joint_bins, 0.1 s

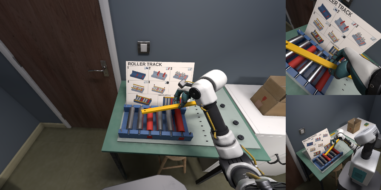R joints 16 33 127 41 -105 30, 429 -285 179, -14 20 -97, 99 -3 -15, 18, tips 15 31 124, 24 64 125, 6 64 125, -10 43 56, -22 41 51. Torso joints 448. Base. Camera 71 -22 653, 69 -14 -71, -20 -98 0

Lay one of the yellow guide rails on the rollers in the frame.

134 106 120 101 131 120 9 128 128 128 128 128 128 128 128 128 128 128 128 128 128 128 128 128 128 128
